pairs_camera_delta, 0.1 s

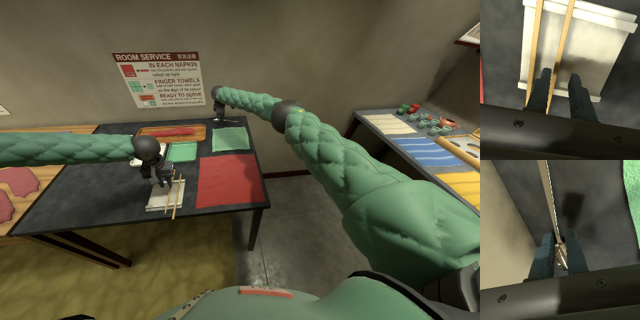R -121 -290 1096, -1 41 91, -1 91 -41, 15. L -316 103 686, -1 69 73, -99 8 -9, 24. Base. Head -7 46. Camera 1432, 1 -69 -72

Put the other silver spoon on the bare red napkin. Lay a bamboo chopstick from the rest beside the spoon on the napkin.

R: position x=+0 y=+0 z=+0 rotation rx=+0.1 ry=+0.0 rz=+0.1 | L: position x=+1 y=+0 z=+0 rotation rx=+0.1 ry=+0.1 rz=+0.1 | base forward=+0 left=+0 turn_left=+0.0 | head pan=-0.1 tilt=+0.0
